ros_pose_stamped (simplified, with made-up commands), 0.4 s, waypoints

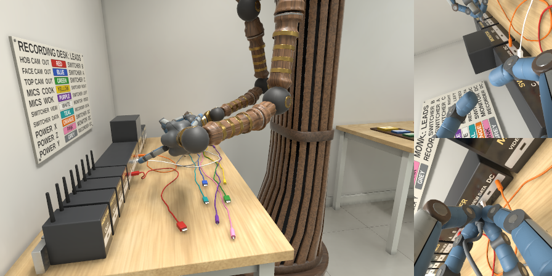R 548 -98 133, 93 17 -32, -35 25 -90, 7, tips 0 -16 178, 11 -1 181, 1 11 178, -18 -1 179. L 541 215 200, 25 -95 -19, -51 4 -86, 28, tips 0 24 163, 146 0 158, 0 -24 163, -146 0 158. Base. Camera 535 1170 436, -14 -96 -25, -99 15 -3
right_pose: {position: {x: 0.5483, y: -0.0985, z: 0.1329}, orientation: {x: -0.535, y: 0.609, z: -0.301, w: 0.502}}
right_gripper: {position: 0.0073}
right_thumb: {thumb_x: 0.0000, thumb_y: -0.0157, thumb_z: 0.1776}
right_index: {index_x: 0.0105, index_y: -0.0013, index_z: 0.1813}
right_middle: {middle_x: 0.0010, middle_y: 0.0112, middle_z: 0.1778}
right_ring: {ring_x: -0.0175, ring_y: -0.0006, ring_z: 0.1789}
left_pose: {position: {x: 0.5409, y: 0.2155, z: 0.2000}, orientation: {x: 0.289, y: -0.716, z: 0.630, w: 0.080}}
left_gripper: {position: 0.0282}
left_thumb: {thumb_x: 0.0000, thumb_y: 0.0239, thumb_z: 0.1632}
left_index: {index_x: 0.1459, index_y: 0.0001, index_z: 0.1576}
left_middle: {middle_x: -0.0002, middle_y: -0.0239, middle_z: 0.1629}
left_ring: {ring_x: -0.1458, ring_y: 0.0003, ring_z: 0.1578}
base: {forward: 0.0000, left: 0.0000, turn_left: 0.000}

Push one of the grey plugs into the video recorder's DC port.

right_pose: {position: {x: 0.5858, y: -0.1731, z: 0.1209}, orientation: {x: -0.614, y: 0.551, z: -0.376, w: 0.421}}
right_gripper: {position: 0.0000}
right_thumb: {thumb_x: 0.0000, thumb_y: -0.0082, thumb_z: 0.1741}
right_index: {index_x: -0.0105, index_y: -0.0003, index_z: 0.1683}
right_middle: {middle_x: 0.0000, middle_y: -0.0028, middle_z: 0.1698}
right_ring: {ring_x: -0.0005, ring_y: 0.0001, ring_z: 0.1700}
left_pose: {position: {x: 0.5418, y: 0.2729, z: 0.1836}, orientation: {x: 0.407, y: -0.729, z: 0.545, w: 0.083}}
left_gripper: {position: 0.0281}
left_thumb: {thumb_x: 0.0000, thumb_y: 0.0239, thumb_z: 0.1633}
left_index: {index_x: 0.1463, index_y: 0.0001, index_z: 0.1578}
left_middle: {middle_x: -0.0002, middle_y: -0.0242, middle_z: 0.1631}
left_ring: {ring_x: -0.1456, ring_y: 0.0004, ring_z: 0.1580}
